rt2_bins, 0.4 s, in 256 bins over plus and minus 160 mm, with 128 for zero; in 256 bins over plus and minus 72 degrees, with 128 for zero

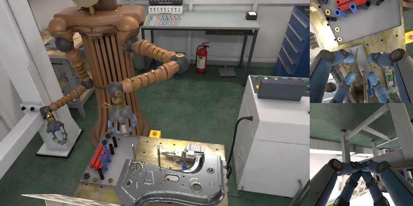R 467 -279 -6, 58 58 -58, -7 74 67, 6, tips 0 -14 178, 11 -2 179, 1 11 178, -10 -1 179. L 649 288 338, 0 1 -100, -92 -39 0, 50, tips 0 34 178, 34 0 178, 0 -35 179, -35 0 179. Base. Camera 1513 615 1233, -78 -12 -62, -12 99 -5

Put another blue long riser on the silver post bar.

0 128 128 128 128 128 128 255 128 129 128 127 127 128 128 128 128 128 128 128 113 42 102 128 128 140 190 128 128 128 128 128 128 128 128 128 128 128 128 128 128 128
